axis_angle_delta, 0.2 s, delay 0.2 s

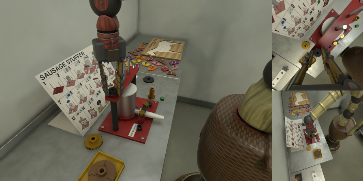R 514 272 230, 0 0 -100, -53 -85 0, 31. Camera 185 618 560, 45 -68 -58, -83 -56 2

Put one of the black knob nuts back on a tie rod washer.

position: -0.1 -0.1 -0.2; rotation: -0.01 0.00 -1.00 53.8; gripper: 2.2
